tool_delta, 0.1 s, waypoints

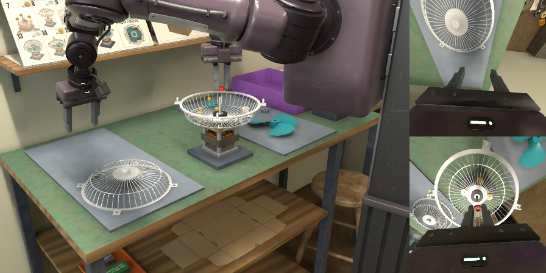R 44 355 1169, 0 100 -1, 98 0 17, 18. L -320 392 975, -19 96 22, -75 0 -66, 60. Base. Camera 589, 0 41 91, 100 1 0

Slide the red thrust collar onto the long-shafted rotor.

R504498510500500501483 L500500500500500500500
